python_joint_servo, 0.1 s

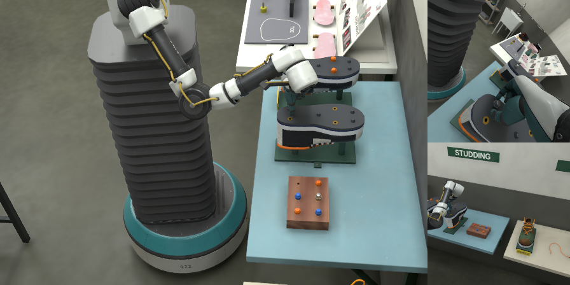R joints 24 31 96 73 -112 -70, 435 -293 180, 0 0 -100, -3 100 0, 14, tips 15 26 125, 15 67 125, 7 43 74, -10 40 66, -21 39 59. Torso joints 441. Base. Camera 264 -1600 1338, -4 71 -70, 100 -2 -8
arm.servo_j([0.417, 0.534, 1.684, 1.266, -1.952, -1.221])
arm.gripper.move(0.014)
arm.move_thumb(0.015, 0.026, 0.125)
arm.move_index(0.015, 0.067, 0.125)
arm.move_middle(0.007, 0.043, 0.074)
arm.move_ring(-0.010, 0.040, 0.066)
arm.move_little(-0.021, 0.039, 0.059)
torso.move(0.441)
base.move(0.000, 0.000, 0.000)

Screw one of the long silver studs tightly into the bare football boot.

arm.servo_j([0.411, 0.538, 1.688, 1.267, -1.938, -1.207])
arm.gripper.move(0.006)
arm.move_thumb(0.015, 0.032, 0.125)
arm.move_index(0.015, 0.062, 0.125)
